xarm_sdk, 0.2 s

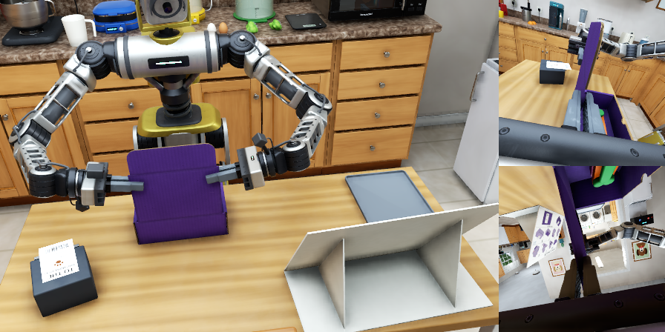R 518 -84 190, -1 98 -17, -100 -2 -1, 6. L 517 87 190, -1 -98 -17, -100 1 -1, 6. Base. Camera 1408 75 840, -81 10 -57, 13 99 -3
right.set_servo_cartesian([518.0, -84.1, 189.8, -176.6, 80.0, -85.7])
right.set_gripper_position(46)
left.set_servo_cartesian([517.1, 86.9, 190.1, -177.6, -80.0, -93.0])
left.set_gripper_position(46)
base.move(0.0, 0.0, 0.0)

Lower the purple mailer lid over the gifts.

right.set_servo_cartesian([504.5, -82.9, 188.7, -142.7, 77.7, -53.1])
right.set_gripper_position(3)
left.set_servo_cartesian([503.6, 85.2, 188.6, -144.1, -77.5, -125.1])
left.set_gripper_position(0)
base.move(-0.2, 0.0, 0.0)
